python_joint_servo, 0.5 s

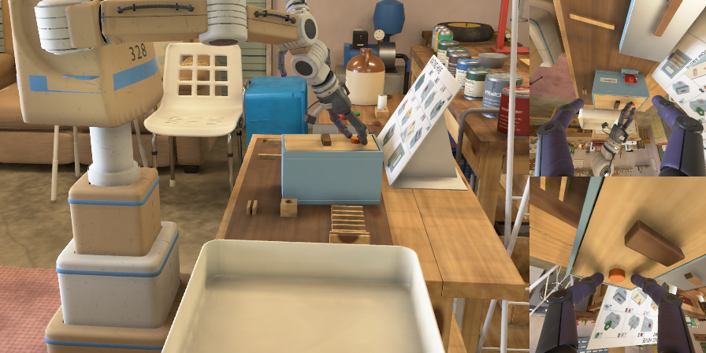R joints 94 -3 -110 56 -45 -2 29, 590 2 157, 47 31 -83, -55 83 0, 39, tips 0 -29 146, 0 27 146. L joints 117 48 -114 94 -51 31 -17, 467 231 264, 15 -52 -84, 96 27 0, 102, tips 0 60 146, 0 -59 147. Torso joints 528. Base. Camera 498 -1470 608, -8 93 -35, 100 8 0
right.servo_j([1.649, -0.047, -1.918, 0.970, -0.782, -0.038, 0.508])
right.gripper.move(0.039)
right.move_thumb(0.000, -0.029, 0.146)
right.move_index(0.000, 0.027, 0.146)
left.servo_j([2.042, 0.831, -1.994, 1.640, -0.897, 0.533, -0.302])
left.gripper.move(0.102)
left.move_thumb(0.000, 0.060, 0.146)
left.move_index(0.000, -0.059, 0.147)
torso.move(0.528)
base.move(0.000, 0.000, 0.000)

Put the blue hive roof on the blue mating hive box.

right.servo_j([1.739, 0.058, -1.868, 1.128, -0.839, -0.018, 0.499])
right.gripper.move(0.124)
right.move_thumb(0.000, -0.072, 0.146)
right.move_index(0.000, 0.072, 0.146)
left.servo_j([1.983, 0.912, -1.962, 1.743, -0.858, 0.330, -0.105])
left.gripper.move(0.103)
